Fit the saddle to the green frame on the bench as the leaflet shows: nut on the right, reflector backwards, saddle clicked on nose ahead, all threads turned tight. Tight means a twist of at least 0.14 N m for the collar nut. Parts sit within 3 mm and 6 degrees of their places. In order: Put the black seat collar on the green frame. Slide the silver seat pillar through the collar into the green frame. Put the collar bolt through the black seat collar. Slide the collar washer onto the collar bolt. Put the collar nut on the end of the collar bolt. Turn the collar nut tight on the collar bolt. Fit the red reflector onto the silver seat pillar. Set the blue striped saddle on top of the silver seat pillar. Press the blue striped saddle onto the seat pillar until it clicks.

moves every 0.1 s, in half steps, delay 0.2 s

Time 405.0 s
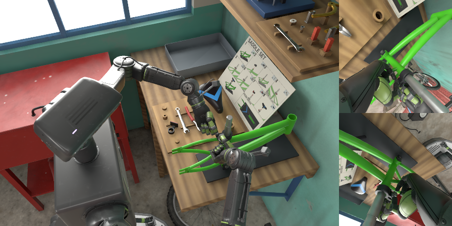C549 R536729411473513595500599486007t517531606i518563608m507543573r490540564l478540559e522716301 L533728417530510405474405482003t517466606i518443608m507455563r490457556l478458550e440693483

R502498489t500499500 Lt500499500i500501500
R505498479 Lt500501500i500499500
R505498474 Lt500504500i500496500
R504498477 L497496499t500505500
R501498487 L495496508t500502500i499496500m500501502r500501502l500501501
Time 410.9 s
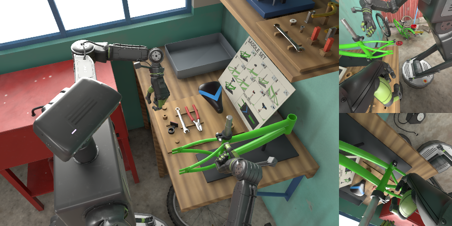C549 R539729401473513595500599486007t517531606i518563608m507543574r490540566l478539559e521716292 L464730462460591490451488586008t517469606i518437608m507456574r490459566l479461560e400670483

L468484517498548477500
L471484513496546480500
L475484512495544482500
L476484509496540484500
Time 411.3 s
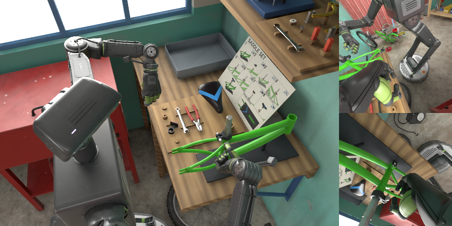C549 R539729401473513595500599486007t517531606i518563608m507543574r490540566l478539559e521716292 L457727467476597501484495599008t517469606i518437608m507456574r490459566l479461560e396665481

L479486506496534484500e491480493
L482486503494532485500e491480493
L484486502496528489500e496486495
L486488503496524491500e494490496
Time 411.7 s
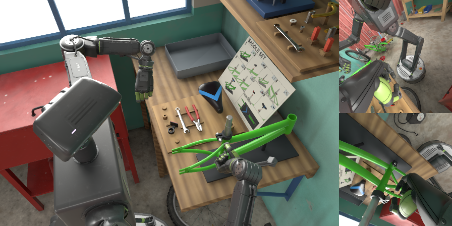C549 R539729401473513595500599486007t517531606i518563608m507543574r490540566l478539559e521716292 L453724469489599503512499599008t517469606i518437608m507456574r490459566l479461560e394662480

L488490502496520491500e494492496
L492492501497516493500e497494497
L493492498498512494500
L495494498499508498500
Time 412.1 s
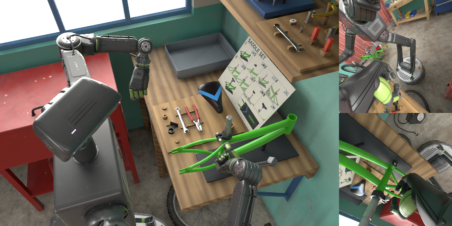C549 R539729401473513595500599486007t517531606i518563608m507543574r490540566l478539559e521716292 L451722470496600501528500596008t517469606i518437608m507456574r490459566l479461560e393660479

hold
hold
R485486499505496502500 L515516494
R468470502510494505500 L535534491
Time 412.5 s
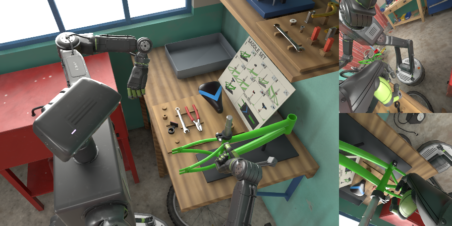C549 R539729401473513595500599486007t517531606i518563608m507543574r490540566l478539559e521716292 L450722470498600500534501594008t517469606i518437608m507456574r490459566l479461560e393659479

R452458504513492506500 L553552488499500498500
R442448505517488506500 L565564485
R440444506517488506500 L571570485
R442446505518488508500 L573570484
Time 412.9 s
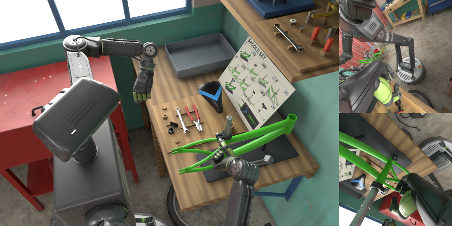C549 R531722402468505594497600494007t517531606i518563608m507543574r490540566l478539559e520718292 L459731469499600499534501594008t517469606i518437608m507456574r490459566l479461560e402671484

R454458503516490507500 L571570483
R468470500510492505500 L571570483
R482482498 L569570484
R493494498502498499500 L563566484
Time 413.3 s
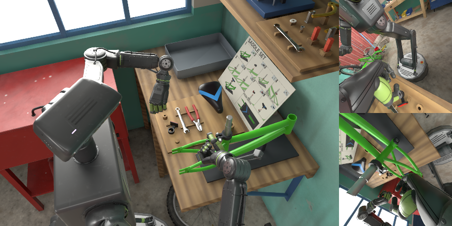C549 R521712404461493592492600504007t517531606i518563608m507543574r490540566l478539559e519720292 L473745466499600499534501594008t517469606i518437608m507456574r490459566l479461560e414685486

L541554490
L519542495
L505522496
hold
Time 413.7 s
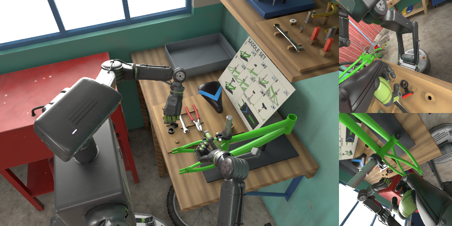C549 R519710404459491591492599506007t517531606i518563608m507543574r490540566l478539559e519720293 L487761464499600500534501594008t517469606i518437608m507456574r490459566l479461560e428700483

hold
hold
L499498498
Lt500503505i499496506m499500505
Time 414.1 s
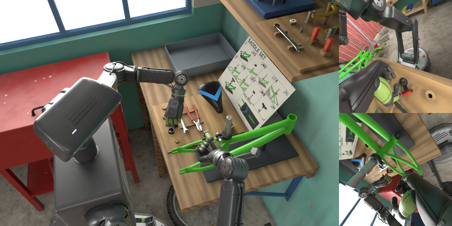C549 R519710404459491591492599506007t517531606i518563608m507543574r490540566l478539559e519720293 L487763463499600500534501594008t517469606i518437608m507456574r490459566l479461560e428700483

Lt500514514i499484515m499499521
Lt500528517i501469516m497478542
Lt499536512i503465509m499446545
Lt499530503i505475501m500445529
Lt498516499i506488499m503458509
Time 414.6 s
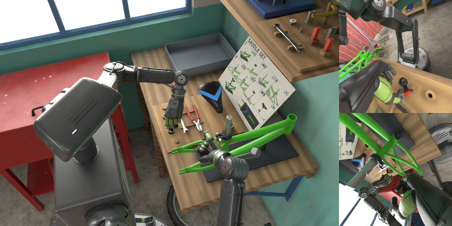C549 R519710404459491591492599506007t517531606i518563608m507543574r490540566l478539559e519720293 L487763463499600500534501594044t517489622i517413625m504448607r490459566l479461560e428700483

Lt498506498i504496499m502481500
hold
hold
Lt500501500
